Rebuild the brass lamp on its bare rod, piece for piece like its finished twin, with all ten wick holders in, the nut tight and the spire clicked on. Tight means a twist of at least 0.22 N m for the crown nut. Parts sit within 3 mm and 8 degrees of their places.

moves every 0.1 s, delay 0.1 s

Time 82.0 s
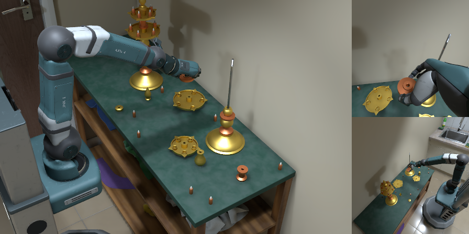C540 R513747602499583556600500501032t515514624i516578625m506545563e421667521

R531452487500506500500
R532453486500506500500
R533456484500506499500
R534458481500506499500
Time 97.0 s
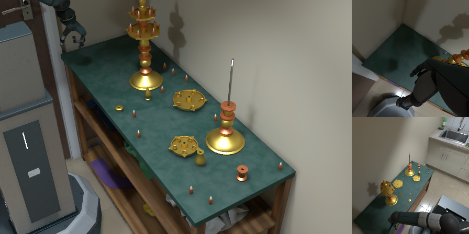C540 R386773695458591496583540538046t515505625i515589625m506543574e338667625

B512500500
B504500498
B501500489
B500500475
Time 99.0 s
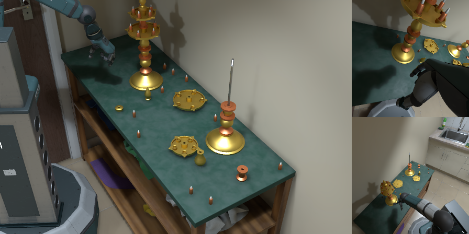C540 R422773664462591518591540491046t515505625i515589625m506543574e345667628

hold
hold
R503502504500496498500t500505500i500494500
R507504508499491496500t500511500i500488500
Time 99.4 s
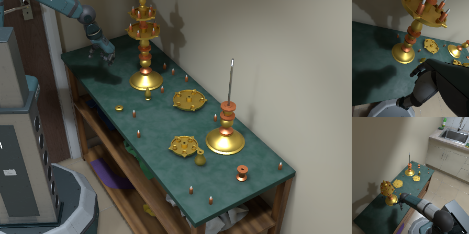C540 R422773664462591518591540492046t515505625i515589625m506543574e345667628

R510506511499486494500t500511500
R512506513498484492500t500510500i500488500
R513507514498483491500t500509500i500488500
R513507515498483491500t500509500i500489500
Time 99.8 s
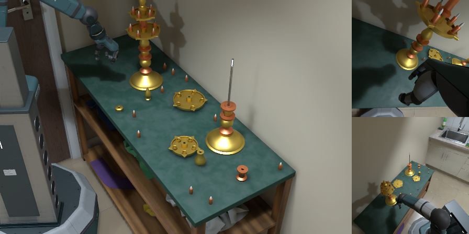C540 R427776668468594508594531510027t515517625i515575626m506543574e349668629

R512508516498483491500t500509500i500494500
R512508516498483491500t500502499i500496499
R513508515497483490500t500508498i501489497m500500498
R513507515497484490500t500502499i500496499m500501500
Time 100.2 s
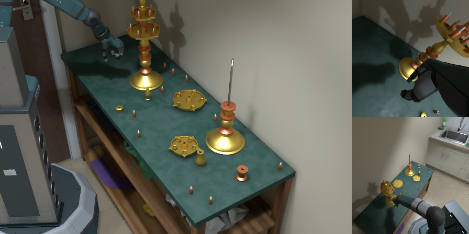C540 R433779674480598498592520533014t515525624i515566625m506543574e354669632

R513508515497484490500t501509498i501492498m500500498
R513509516496484490500t501514496i502489496m500500497
R513509516496484490500t500499501i500502501m500500501
R513509515496484489500i499509502
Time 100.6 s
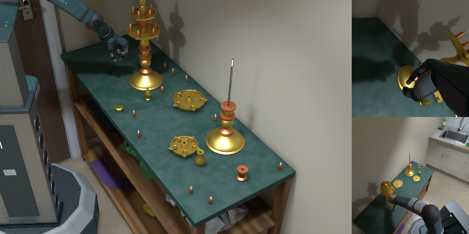C540 R440783680495599489584510554000t516536621i517554622m506543571e359671636

R514509515496484488500t499491503i498512503m500500502
R514509516496485489500m500500501
R514509516496486489500
R514509515495486489500
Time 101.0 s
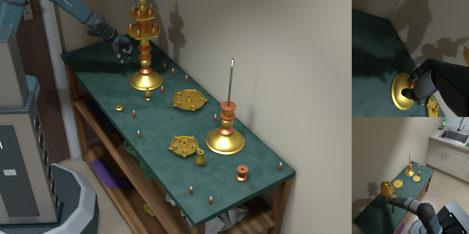C540 R447787686514598484571502571011t515528624i515565625m506543574e365673640

R514509515495486489500
R514510514495487489500
R515510514495488489500
R516510515495488488500
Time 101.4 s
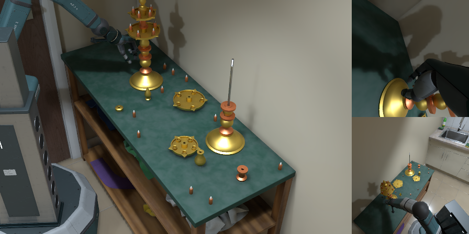C540 R454790692533593481555498583012t515528624i515565625m506543574e370677644

R516510515494488488500
R517510514494488488500
R518511514494489489500
R520511514493489489500
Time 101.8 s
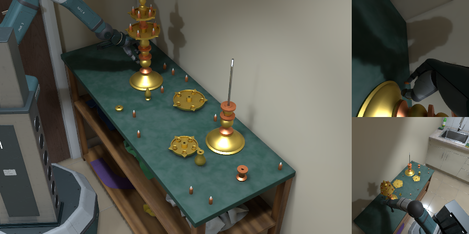C540 R462794698551584480539498592012t515528624i515565625m506543574e377682649

R521512514493490489500
R523512513493490488500
R524513513492490488500
R525514512492491488500
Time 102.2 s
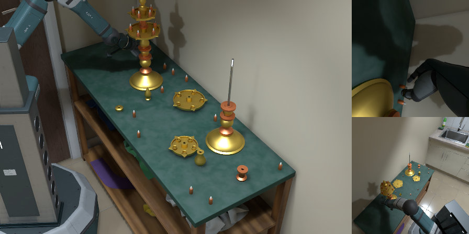C540 R470798703565574481527502596012t515528624i515565625m506543574e384689654

R520512508494493490500
R514510505495495492500
R507505502
hold
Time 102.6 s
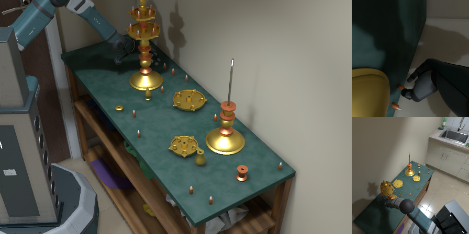C540 R480803707576562482517508598012t515528624i515565625m506543574e390696658

hold
R500500500
R501500501500500499500
R503502501499499498500
R506505501498498497500
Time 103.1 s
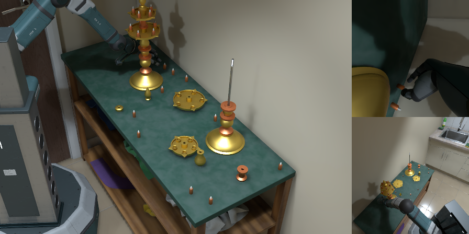C540 R481803707578560482516509598012t515528624i515565625m506543574e391697659

R508508500497498496500
R508508500497498496500
R508507500497498496500
R508507500497498495500
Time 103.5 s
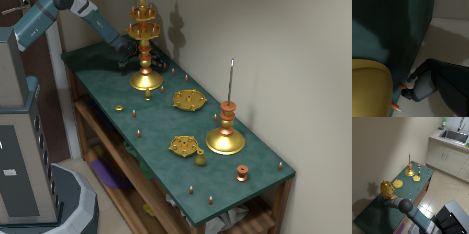C540 R484806707581556482514512598012t515528624i515565625m506543574e393701660

R507507500498498496500
R506506500498498496500
hold
hold
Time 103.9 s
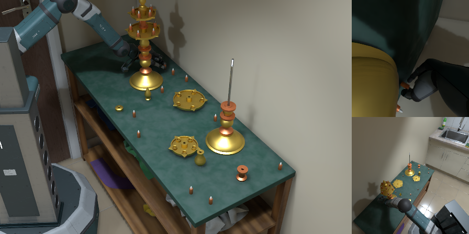C540 R487809707585550483512514598012t515528624i515565625m506543574e396704661

hold
hold
R500500500t500506500i500497501
hold
Ri500496500
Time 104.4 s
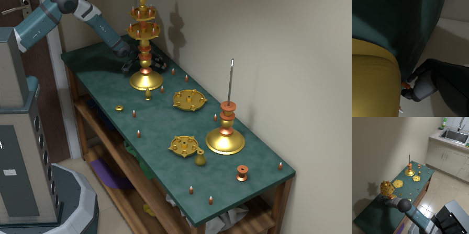C540 R487809707585549483511515598011t515528624i515565625m506543574e396705661

Rt500505500i501494500
Rt500504500i501494500
Rt500504500i501495500
Rt500503499i500496499
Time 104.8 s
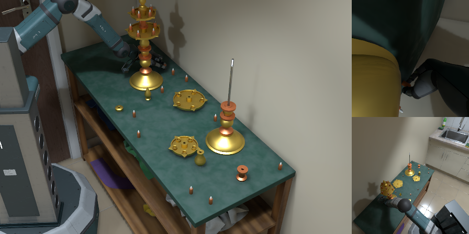C540 R487809707585549483511515598002t515534625i516560626m506543574e396705661

Rt501509496i501491496m500500497
Rt502515494i502485494
Rt502516494m500500497
Rm500500497
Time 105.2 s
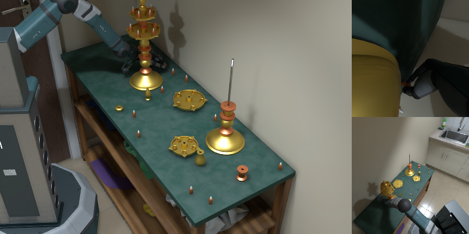C540 R487809707585550483511515598001t515535624i516558625m506544572e396705661

Rm500500497
R499499500t502515495m500500497
R494495499m500500497
R486489497500499501500
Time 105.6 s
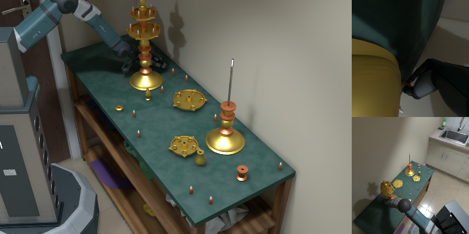C540 R487809707585550483511515598000t515536624i516558625m507544569e396704661

R474483494m500500497
R465479490500498501500
R459478485499498501500m500500497
R458478480499499502500
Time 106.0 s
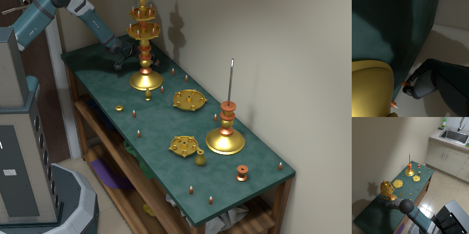C540 R479804705585550484510515598000t515536624i516558625m507544566e389696658

R460481475
R465485470500502501500m500501498
R473489463500504501500
R481491458500506500500
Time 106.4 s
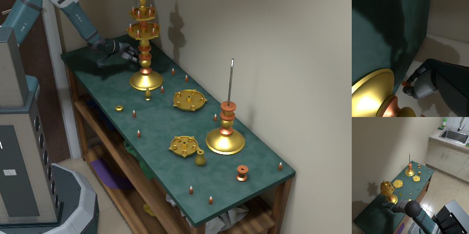C540 R460795695584552484509515598000t515536624i516558625m507544564e378683651

R491493453500508500500
R499495450500509500500
R507497446499511500500
R513498444500512499500
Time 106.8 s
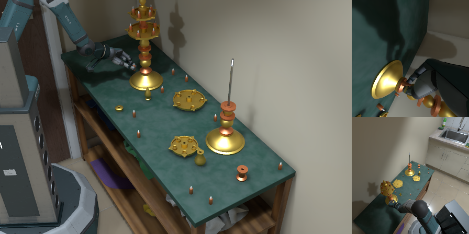C540 R454792679582552478517515597001t515536624i516558625m507545563e373678643

R518499444500513499500
R521501444500513500500
R524503447500513500500
R526505449500512499500
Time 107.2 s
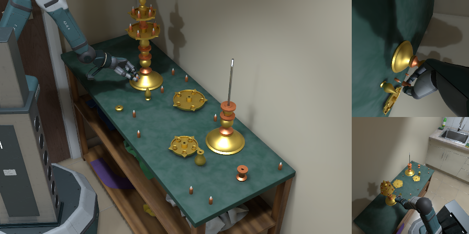C540 R460791654577552462536515592001t515536624i516558625m507545563e375677636

R528508453499511499500
R530511455499510500500
R534514457499510500500
R537517457499509499500
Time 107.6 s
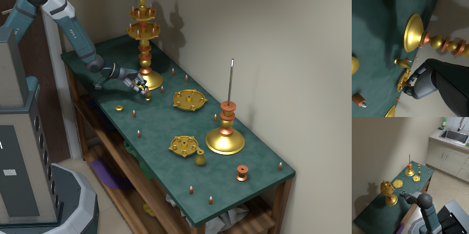C540 R471794635570551450550515585001t515536624i516558625m507545563e382681630

R538519459499508499500
R536519463500507499500
R528515472500505499500
R519511481500503499500
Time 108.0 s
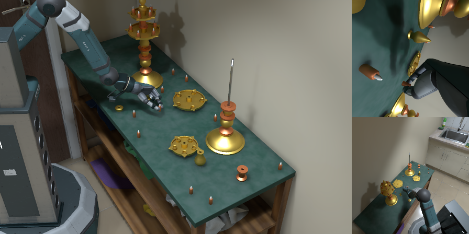C540 R486802618564550442560515579001t515536624i516558625m507545563e394690625

R510506489500502500500
R505503494500501500500
hold
R501500500
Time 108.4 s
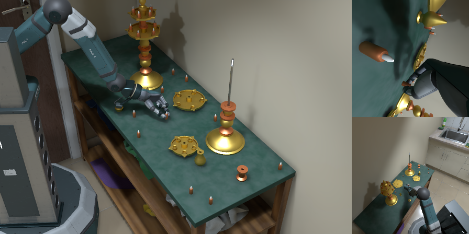C540 R491805613562550440563515577001t515536624i516558625m507545563e398694622

R501500500
hold
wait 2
R499501500501501499500
R499503500503502498500
